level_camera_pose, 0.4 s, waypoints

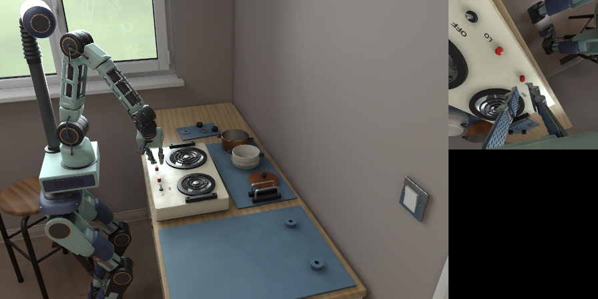R -294 886 1487, 3 91 41, -100 1 5, 26. Base. Camera 1009, 0 49 87, 100 0 0
R427722622503591541400501505026 B500500500

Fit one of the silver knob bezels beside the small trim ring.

R434717642512592536405500531060
